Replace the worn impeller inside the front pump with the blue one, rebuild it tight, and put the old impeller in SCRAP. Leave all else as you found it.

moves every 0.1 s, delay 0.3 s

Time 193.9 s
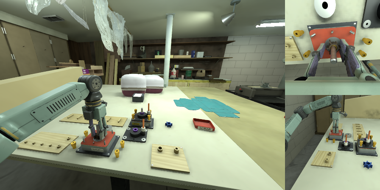C516 R443580344500600500597500478044e414550264

hold
hold
R500500500500500500492
hold
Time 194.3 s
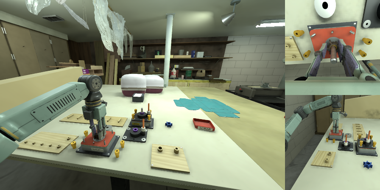C516 R443580344500600500597500478032e414550264

hold
R499499500499500495500
R499498500498500492500
R499498500498500494500
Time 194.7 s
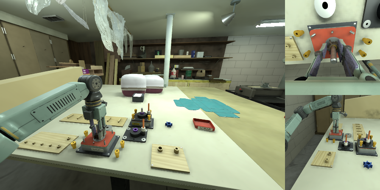C516 R443580344500600500597500478032e414550264

R500498500
R501499500500500500500
hold
hold
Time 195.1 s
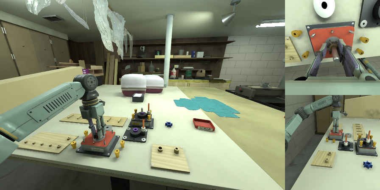C516 R443579344508600498597491478032e414552265

R500499500503500500500
R500498499506500500500
hold
R500500500502500500500
